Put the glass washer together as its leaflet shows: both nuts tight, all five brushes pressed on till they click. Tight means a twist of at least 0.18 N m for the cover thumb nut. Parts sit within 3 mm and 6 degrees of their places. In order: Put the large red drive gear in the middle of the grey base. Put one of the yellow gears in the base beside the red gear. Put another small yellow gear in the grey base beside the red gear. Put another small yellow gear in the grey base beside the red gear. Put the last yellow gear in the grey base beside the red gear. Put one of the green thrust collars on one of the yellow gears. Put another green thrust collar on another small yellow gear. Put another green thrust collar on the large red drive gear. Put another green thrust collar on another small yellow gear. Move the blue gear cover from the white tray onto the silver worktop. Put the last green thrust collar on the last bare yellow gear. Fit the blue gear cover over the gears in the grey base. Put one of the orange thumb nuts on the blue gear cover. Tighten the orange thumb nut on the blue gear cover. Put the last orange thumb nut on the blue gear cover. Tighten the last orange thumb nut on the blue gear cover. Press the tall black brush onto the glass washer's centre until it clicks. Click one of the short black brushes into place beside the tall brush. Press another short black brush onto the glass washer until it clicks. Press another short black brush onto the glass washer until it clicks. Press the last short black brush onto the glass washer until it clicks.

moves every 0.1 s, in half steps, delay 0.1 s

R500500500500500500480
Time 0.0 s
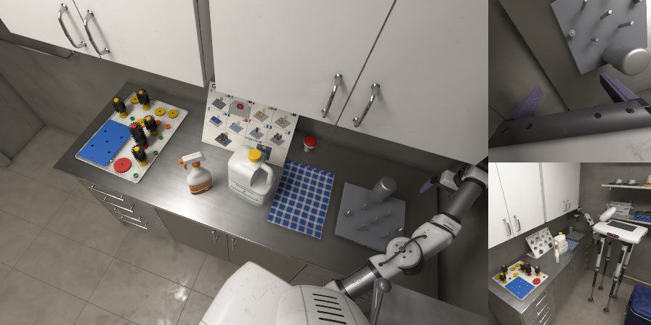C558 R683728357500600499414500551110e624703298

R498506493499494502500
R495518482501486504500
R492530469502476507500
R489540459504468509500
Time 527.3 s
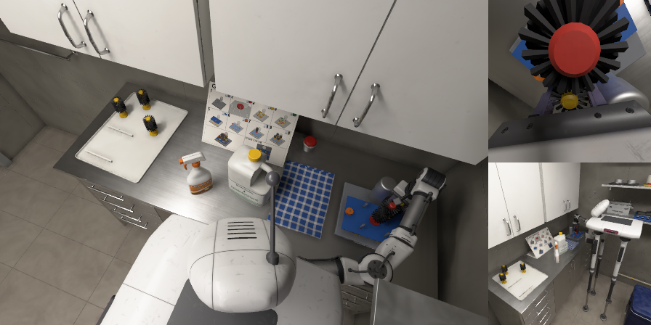C558 R657753358500600500434500575051e601711289

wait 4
R500500500
hold
hold
hold
R500500500500500500511
R502498501
hold
hold
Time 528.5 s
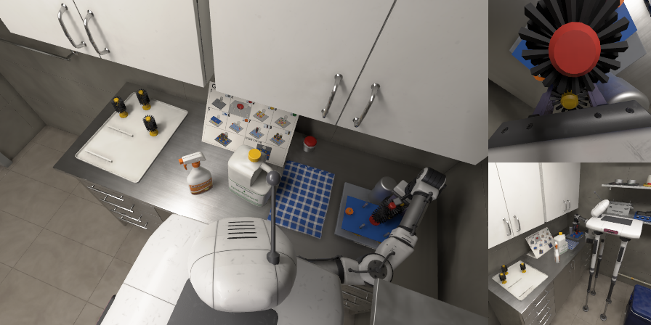C558 R657753358500600499434500575051e601711289

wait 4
R500500500
hold
hold
R500476500506500493500
R500452500512500487500
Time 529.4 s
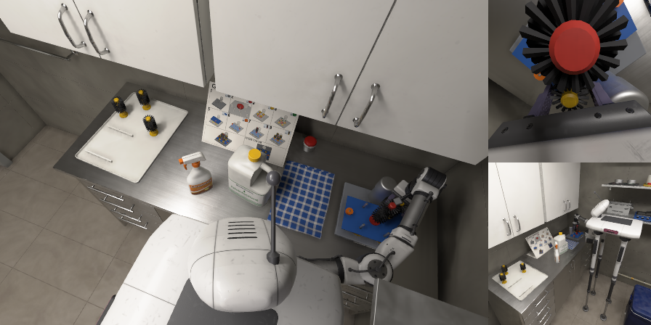C558 R657753358500600499434500575062e601710289

R501432498516500482500
R499430502516500482500
R487448511513500485500e493476467
R471472523508500492500
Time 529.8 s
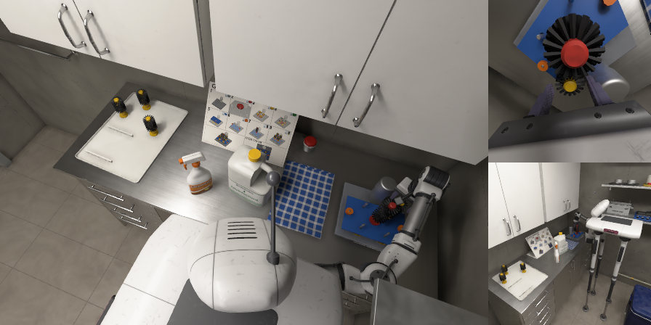C558 R657741358511599509434501575062e600707282

R450488538
R435496548
R428500550500500500500
R427500546e500494508
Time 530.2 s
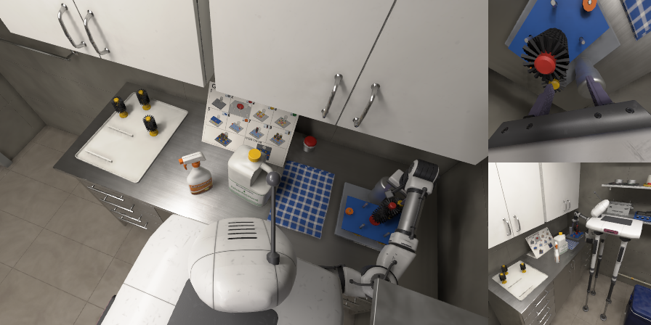C558 R648737365515598512434500575062e599705280

R428498536e499490504
R426500527e499494502
R422500526e499498502
R417500531e500496508
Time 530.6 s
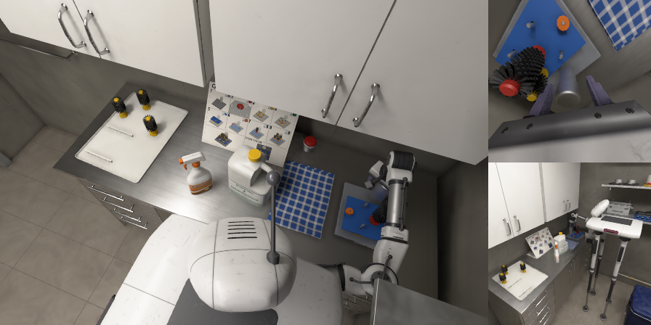C558 R633737372515598512434501575062e599704281

R412498533500500500500e500494515
R414498534500500500504e501494519
R423498530502500501500e501494519
R435500523504500499500e501496513
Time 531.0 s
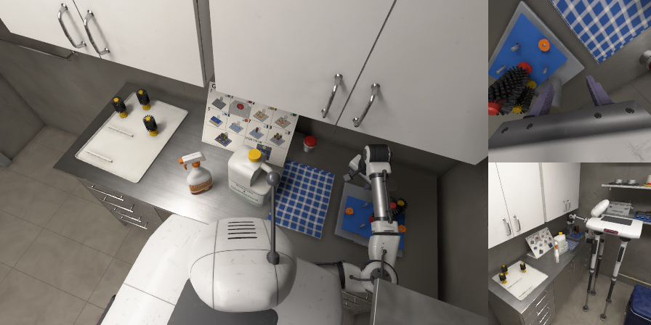C558 R615737379515598512434501575062e599703284

R455502506512504495500e499502483
R469500491521506491500
R477494477529508487500
R477484477533510486500
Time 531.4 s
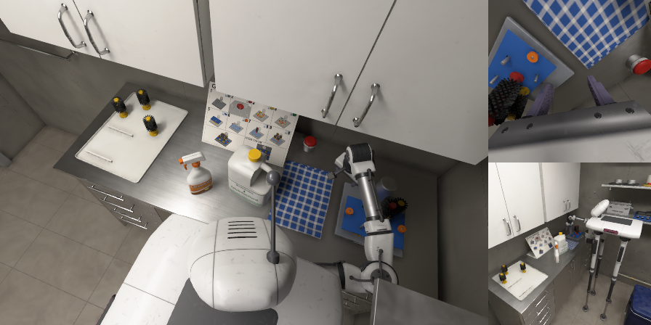C558 R605738380519596520435497576066e599703281

R477462485535510485500
R475438499535510485500
R475416514533510484500e492482477
R475402522533510486500e492468492
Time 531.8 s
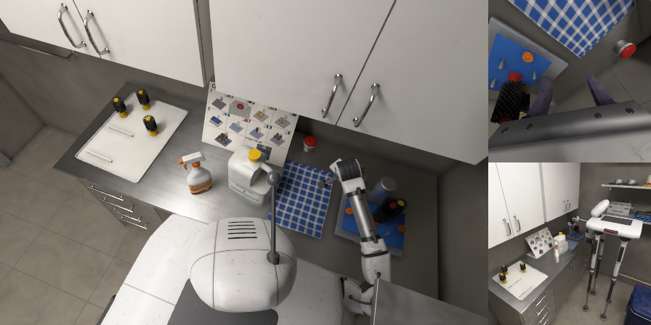C558 R600730377530587540440485578066e597706268

R477392529531508486500e495464505
R477394529529508487500e496466513
R482412526524506490500e496468515
R488438520516504494500
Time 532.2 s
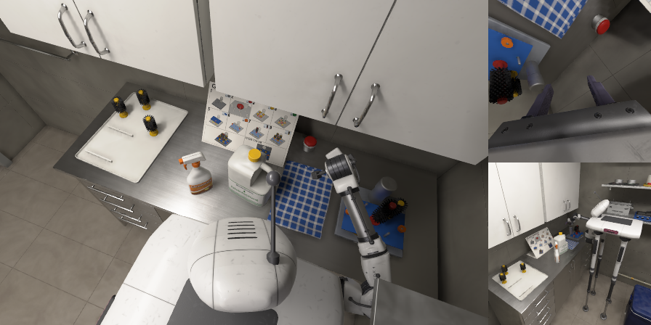C558 R595710383541573555443473577066e596699269

R495468511509502496500
R499488504
hold
hold
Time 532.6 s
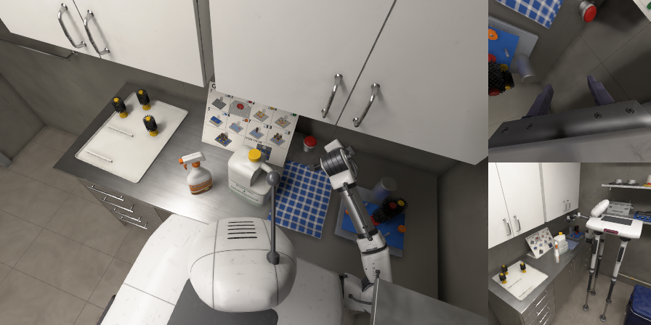C558 R593701385544567560443469576066e596696271

B500501500
B500505501
B500511501
B500517502
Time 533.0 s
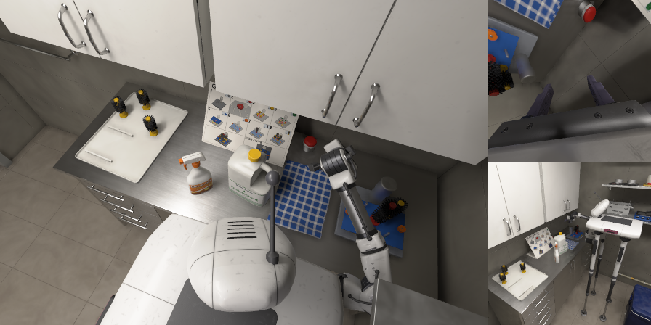C558 R593701386544567560443469576066e595696271

B500522503
B500527504
B500532504
B500537504
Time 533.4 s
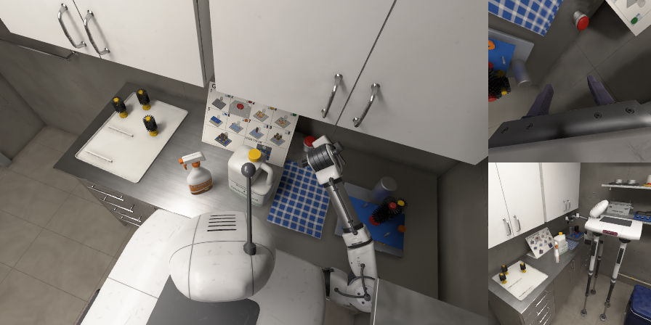C558 R582701389543567560442469576066e587696274

B500540505
B500542505
B500544506
B500545506
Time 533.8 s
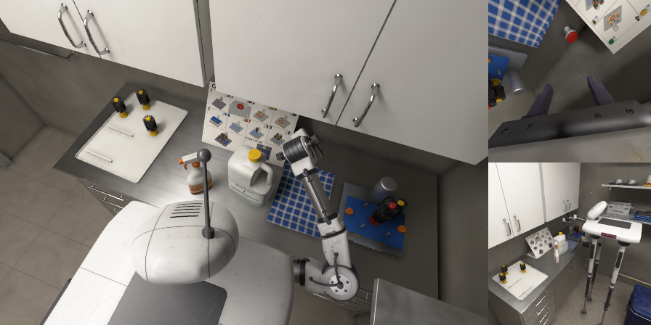C558 R565701396543567561441469575066e572696281

B500546506
B500545505
B500544505
B499541505
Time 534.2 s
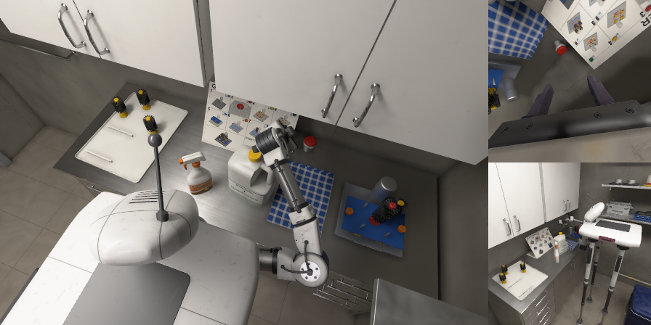C558 R544701403542567562440469574066e553696288

B499539505
B500535505
B500531504
B500527504
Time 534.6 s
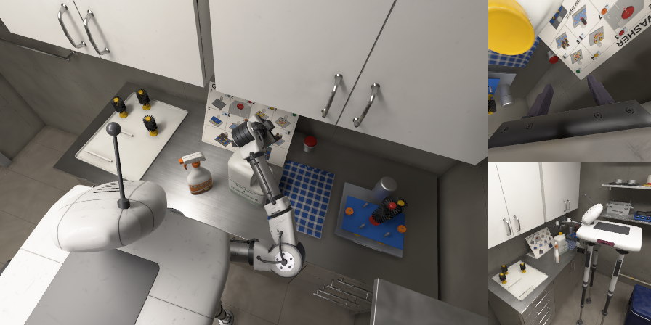C558 R527701409541567562439469573066e537696294

B500522503
B500516502
B500510501
hold
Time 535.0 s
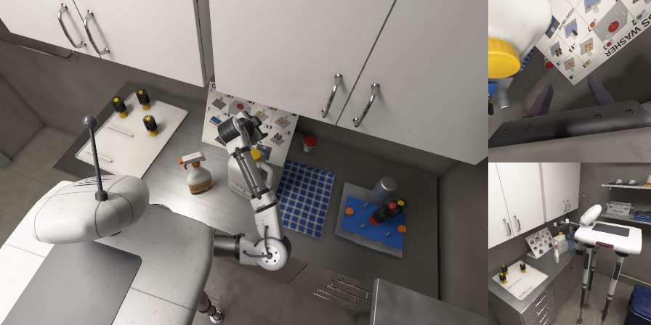C558 R518701412540567562439469573066e528696297

B499504501
B496508501
B493515502
B490521503
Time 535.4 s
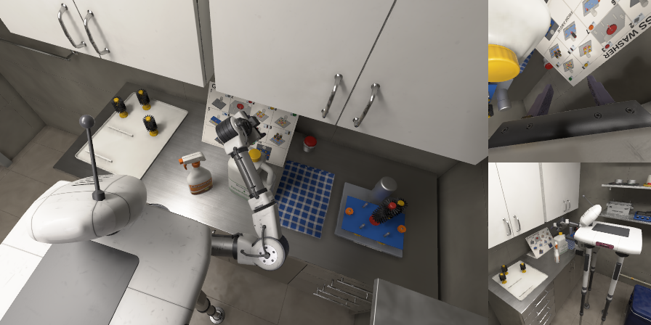C558 R516702412540567563439469573066e526696298

B487527504
B485532504
B483536505
B481539505
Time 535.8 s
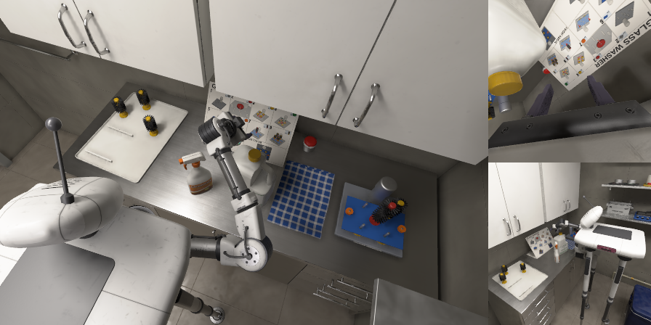C558 R502701411539567563438469572066e514696297

B479541506
B479543506
B478545506
B478545506
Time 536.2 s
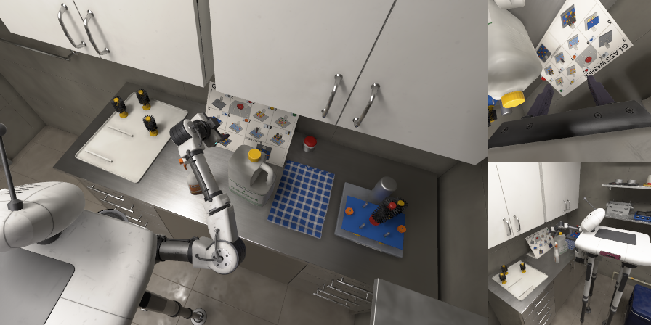C558 R480701408538567564437469571066e496696295

B479544506
B480542506
B481539506
B482535505
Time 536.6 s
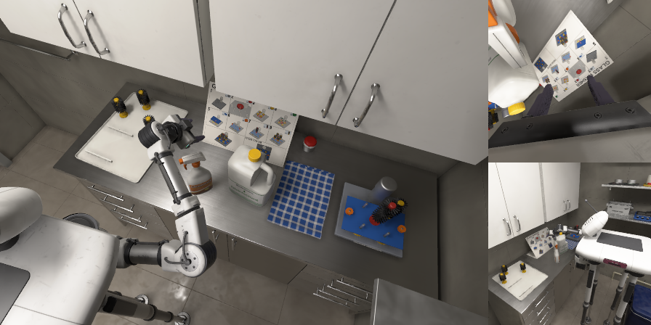C558 R458701406537567564435469570066e475696292

B485531504
B487527503
B490521503
B493515503
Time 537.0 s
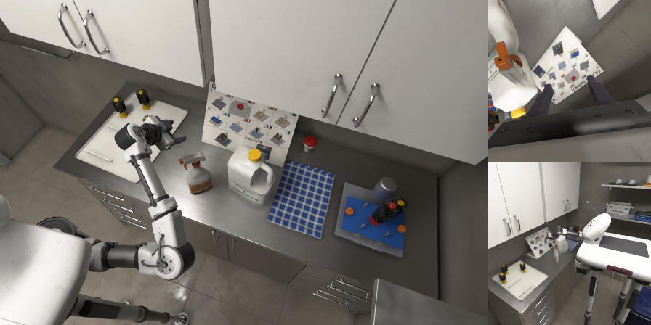C558 R443701403537567565435469569066e460696290

B496509502
hold
hold
hold
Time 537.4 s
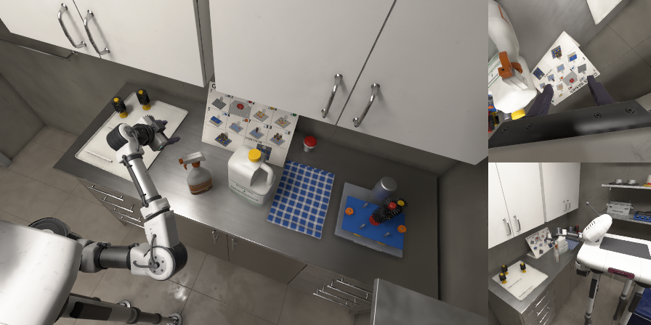C558 R439701403536567565434469569066e455696289

R487514517496506505500
R471530536490512512500
R457548557485516517500
R450556567482520520500e487470604
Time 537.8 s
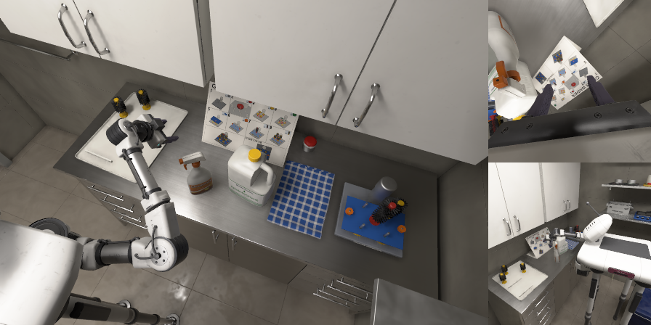C558 R436705407536571560440469573066e456695295

R445560572481522524500e480474615
R442560573481522524500
R442562573481522524500
R443564571479524523500
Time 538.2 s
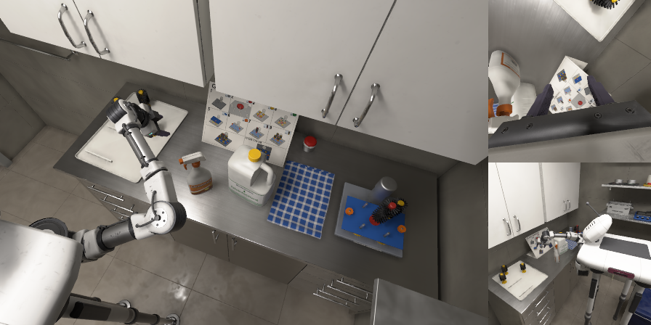C558 R425717422532584544457471585066e452690317

R443562571479524523500
R440560573481522524500e455516608
R440560573481522522500
R441560571481522522500
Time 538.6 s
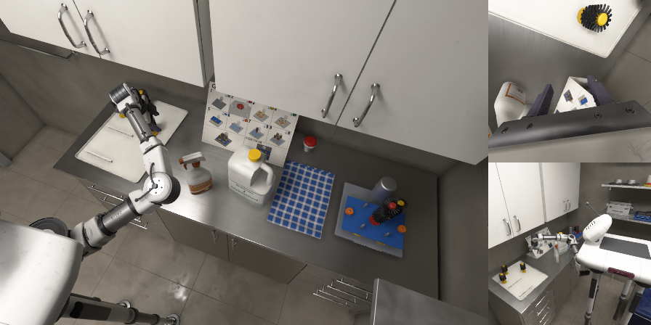C558 R414728435524593528474478594066e444693341

R441562571481522524500
R440560573481522524500
R441558571481522522500
R444554567482522520500e418532579
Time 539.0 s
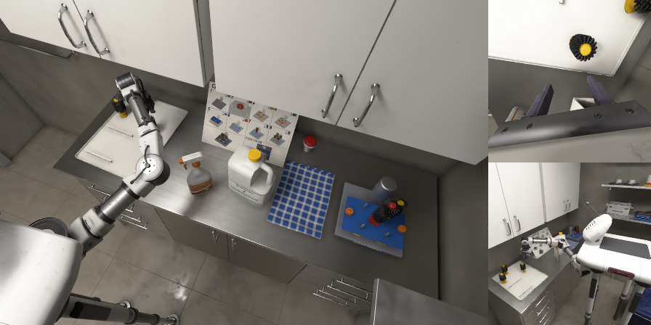C558 R402740449512599512492489599066e431700361

R454544554487518517500
R468532541492512512500
R484516520496506507500
hold
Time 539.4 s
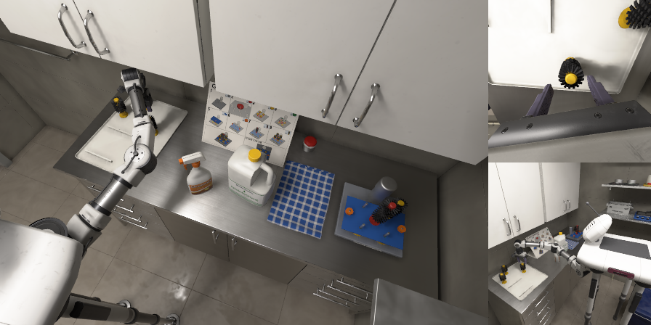C558 R392750461500600500506500600066e417706374

hold
R502498501
hold
hold
hold
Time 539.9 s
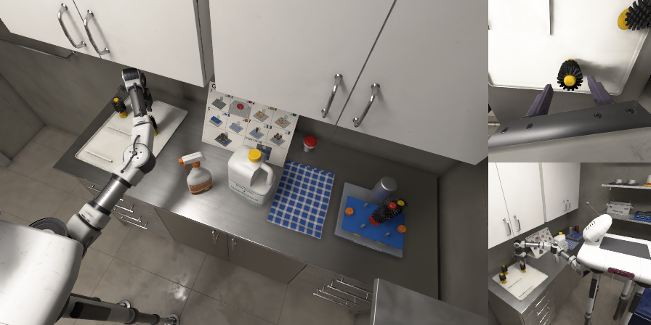C558 R392750461500600500506500600066e415706375

R500500500
hold
R498500501
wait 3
R500518500
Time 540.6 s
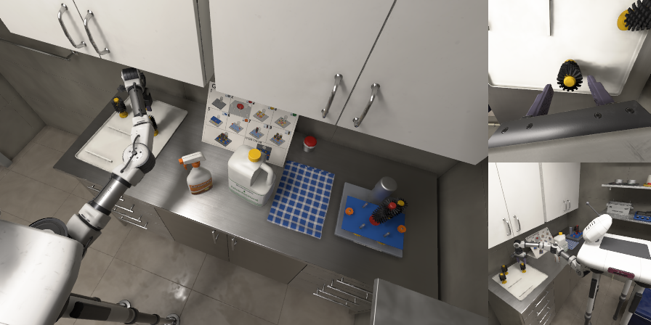C558 R392750461500600500506500600066e415706375

R500538500
R499556502
R499560502
R498554499e507522498
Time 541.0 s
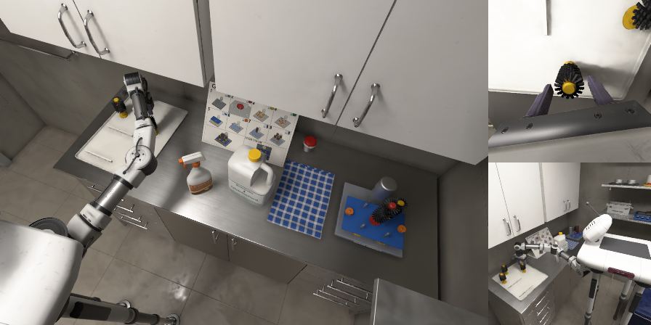C558 R392758462500600500506500600066e416710375

R498540499
R500520500
hold
hold
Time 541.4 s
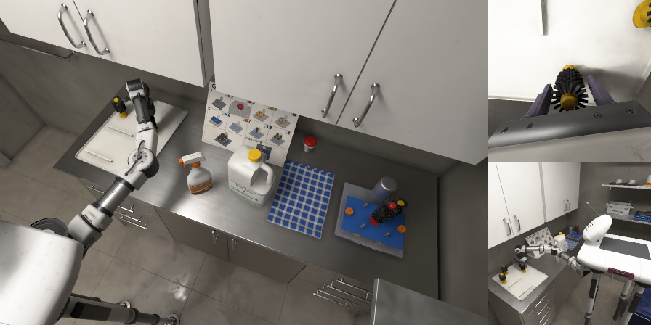C558 R391765462500600500506500600066e417714375

R500498500500500500474
hold
hold
hold
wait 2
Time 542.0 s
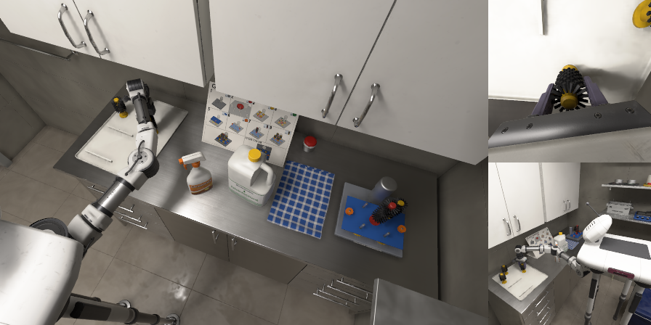C558 R391765462500600500506500600051e417714375

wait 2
R502474499e500480500
R505448497502500499500e506468493
R523430492510502493500e524456480
R544434483516504486500
